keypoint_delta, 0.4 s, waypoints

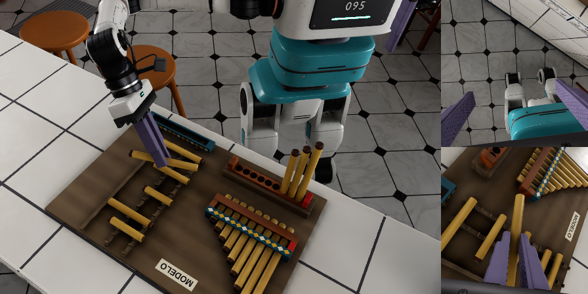R -104 655 498, 38 84 -38, -15 -35 -93, 14. L 457 468 693, 0 100 0, -99 0 -17, 128. Base. Camera 1668, 3 77 63, 100 -4 0

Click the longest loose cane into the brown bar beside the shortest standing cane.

R571482515496471436526466478 L500500500 B500500500
